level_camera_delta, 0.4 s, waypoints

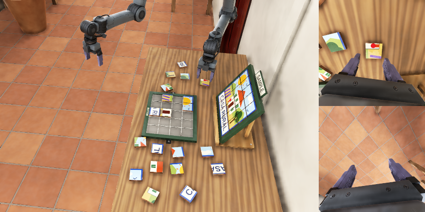R -355 928 1304, 0 100 0, 81 0 -58, 94. L 298 975 1227, 0 100 0, 92 0 -39, 67. Base. Camera 1873, 2 71 71, 100 -3 0

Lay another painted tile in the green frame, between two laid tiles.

R500500500500500500500 L506502511500483500500 B499500500
